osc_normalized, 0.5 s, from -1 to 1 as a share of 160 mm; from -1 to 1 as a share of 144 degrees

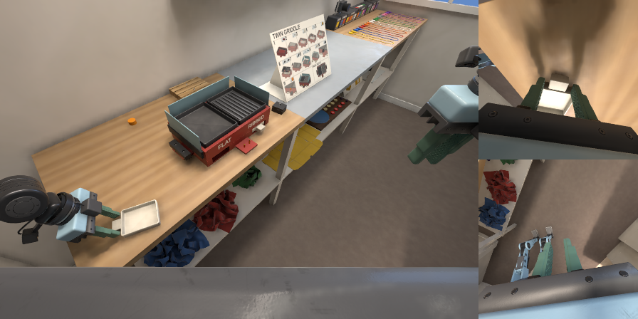R 359 -327 293, 1 0 -100, 0 -100 0, 21. L 340 346 27, 13 -32 -94, 93 37 0, 48. Base. Head 0 50. Camera 137 0 548, 64 0 -77, 0 -100 0

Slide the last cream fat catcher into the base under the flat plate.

[0.000, 0.000, 0.000, 0.000, 0.000, 0.000, 0.62, -0.001, 0.001, -0.061, 0.000, 0.000, 0.000, 0.13, 0.000, 0.000, 0.000, 0.000, 0.000]
